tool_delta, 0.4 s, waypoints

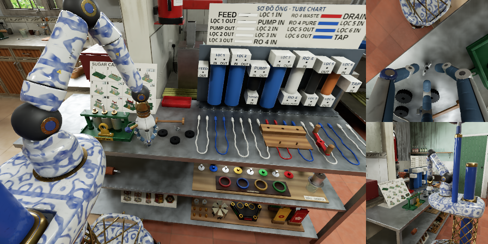R -170 611 682, 1 100 0, -30 0 95, 38, tips 0 -27 147, 23 14 147, -24 14 147. Base. Camera 649, 0 59 80, 100 0 0

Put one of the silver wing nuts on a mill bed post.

R501501522500501500501t500500500i500500499m501500500 B500500500
